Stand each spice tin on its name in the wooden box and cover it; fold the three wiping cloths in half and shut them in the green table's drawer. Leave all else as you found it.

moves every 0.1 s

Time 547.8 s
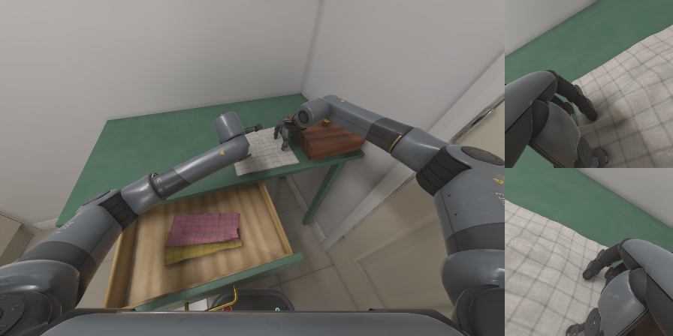C549 R530621393486599496481501598041t516507623i527585625m506544575r487540567e595565302 L481622377514599503543496410023t517483624i526431624m506456568r487459560e418594296 E500549

R499507500499500499500 Lm500500503
Ri500502499 L498506503498500499500m500500503r500500502
Ri500503499 Lr500501502
Rt501505501i500497500m500500499r500500499 Lm500500502
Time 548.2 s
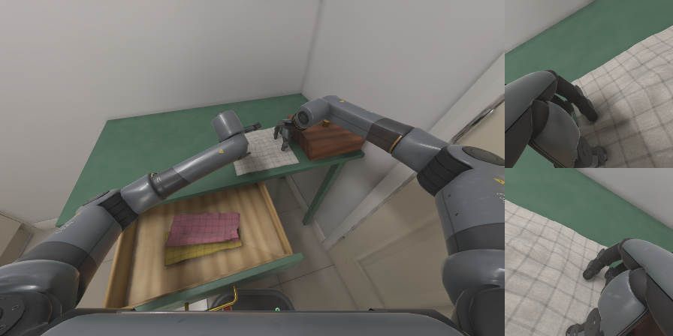C549 R530621393486599497481501598041t516507623i527585625m506544575r487540567e595565302 L481622378516599502542495409019t517480623i525432624m506456572r487459563e418594296 E500549

Rt501510500i499491500m500500497r500500497 L499506501t500498500i500497501
Rt501508500i500493500 Lr500500501
Rt501506500i500495500m500500497r500500497
Rt500503500m500500497r500500497 Lt500498500
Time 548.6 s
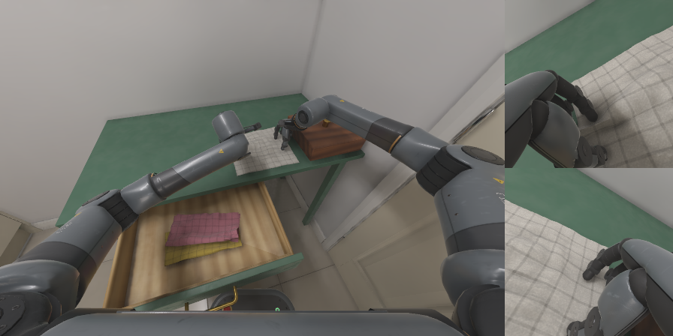C549 R530621393486599496481501598037t517511623i527584625m506544572r487540564e595564302 L481622378516599502542495409019t517480624i525432624m506456573r487460565e418594295 E500549

Rt500502500i500497500m500500497
Ri500498500r500501498 L499507501
R500507500i500497500m500499500r500501500 Lt500497500i500498501
Rt500506500i499493500 Lt500492499i500502500
Rt500509500i499490500m500500498r500501498 L499506501t501489498i500506499m500500497r500500497
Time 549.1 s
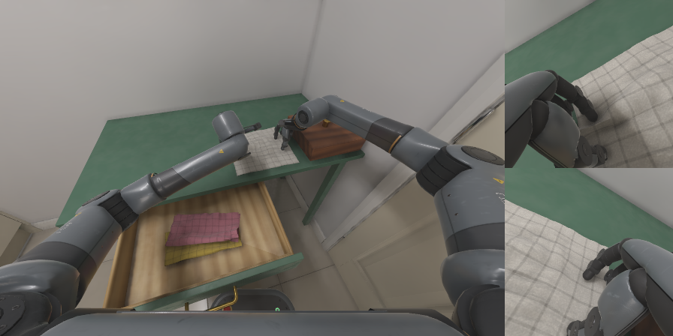C549 R530621393486599496481501598036t517511623i527584625m506544570r487541562e595565302 L481622378516599502542495409018t517479624i525432624m506456573r487460565e418594296 E500549

Rm500500497 Lt501489498i500506499
Lt501492499i500507499m500500497
Rt500508499i499491499m500500497r500501497 L500506500t500495499m500500497r500500497
R501507499t500508499i499491499 Li500506499m500500497
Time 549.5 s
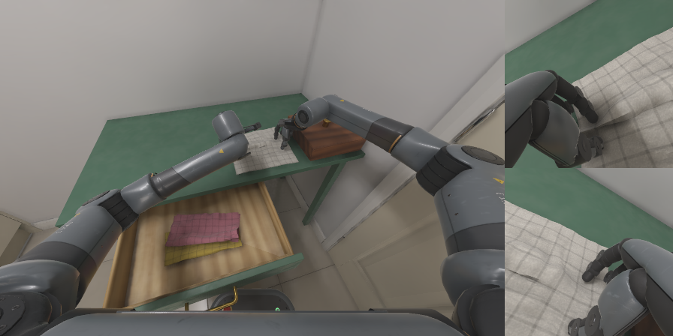C549 R530621393486599496481501598031t517515624i527581625m506544567r487542559e595564302 L481622378516599502542495410006t518468622i525435624m506456569r487460562e418594295 E500549

Rt500508499i499490499m500501498 Lt500497500i500507499m500500497r500500497
R501506499t500508499i499490499m500501498r500500499 L501507499t500498500m500500497r500499497
Rt500508499 Lt500498500m500500497
R500501501500500500500t501507499i499490499r500500499 L500501500500500500500t500497499i500508498
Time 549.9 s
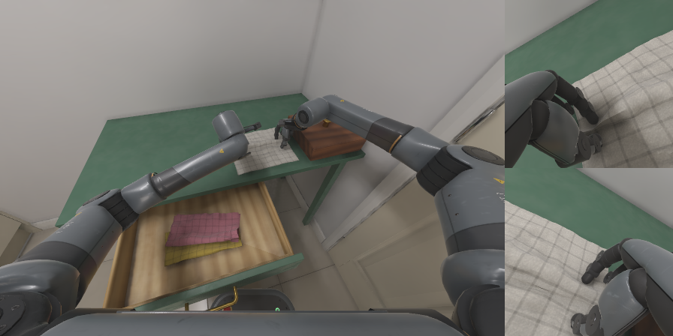C549 R530621393486599496481501598023t517521623i526577625m506545564r486543557e595564301 L481622378516599502543495410002t518465622i525436624m506456565r487459558e418594295 E500549

Ri499490499 Lm500499498r500499499
Rt500505500i499492499 Lt500498500r500499499
Rt500505500i499494499 Lt500498500i500502500r500499499
Rt500505499i499495499 Lr500499499
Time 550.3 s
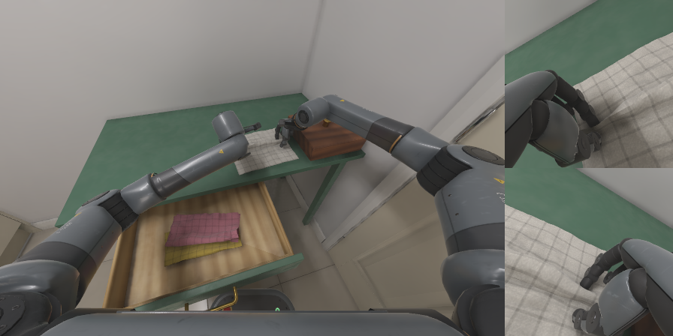C549 R530621393486599496481501598013t517526623i525567623m506545564r486543556e595564301 L480622378516599502543496410000t518463621i524444622m506455564r487458557e418594295 E500549

Rt500506499i499495499 Lt500498500i500502500
Rt500503500i500499500 Lt500498500i500503500
Rt500499501i500502501m500500501r500500502 Lt500497500
Rt500499501i500502501m500500503r500499503 Li500503499
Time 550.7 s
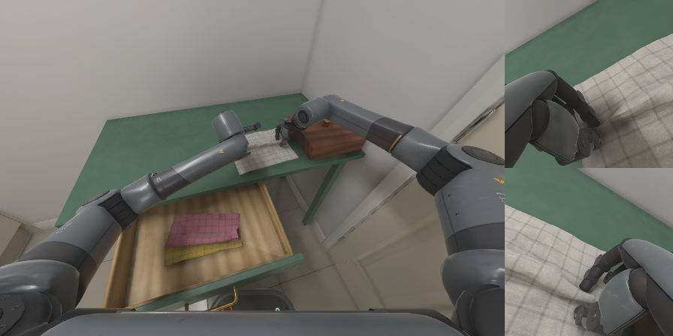C549 R530621393486599496481501598008t517530622i525564623m506545564r486543557e595564301 L480622378516599502543495410000t518462622i524445623m506455563r486457556e418594295 E500549

Lt500496499i500504499
Rt500501500i500499500m500499503r500499502
Ri500498500r500499502 Lt500495499
Rt500503499i500496499r500500501 Lt501490497i499509496
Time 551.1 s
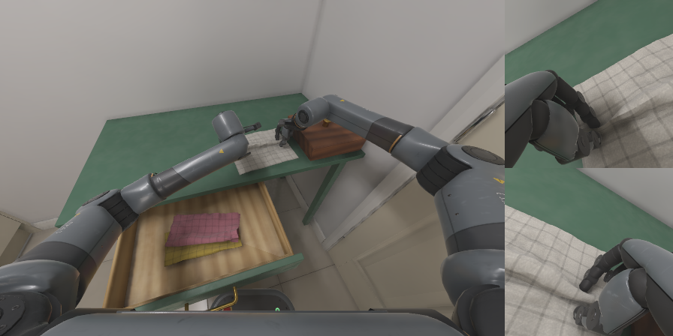C549 R530621393486599496481501598008t517530623i525564624m506544567r487541560e595564301 L480622378516599502543495410000t517461622i524445623m506455563r486457556e418594295 E500549

Rt500504499m500500499r500500499 Lt501489497i499510496
Rm500501498r500501498 Lt501489496i499511496
Ri500498500r500501498
Rm500501498 Lt501488496
Rt500502500r500500499 Li499511495
Ri500498500
Rt500502500 Li499512495
Rt500503500
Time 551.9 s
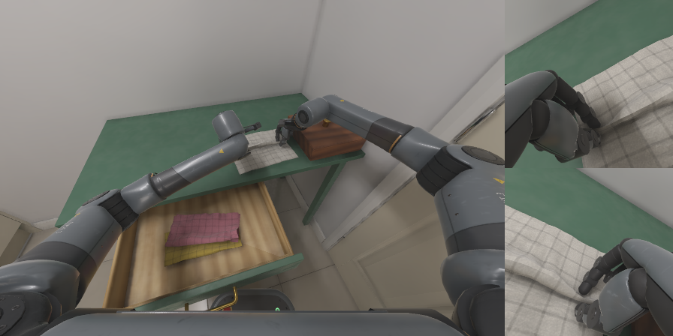C549 R530621393486599496481501598002t518533622i525559623m506545565r487542558e595564301 L481622378516599502543495410000t517461622i524446624m506455563r486457556e418594295 E500549

Ri500498500
Rt500503500
Rt500503500i500498500
Rt500504499i500497499
Rt500506499i500496499m500500499r500501499
Rt500506498i500496499
Rt500502499i500499500
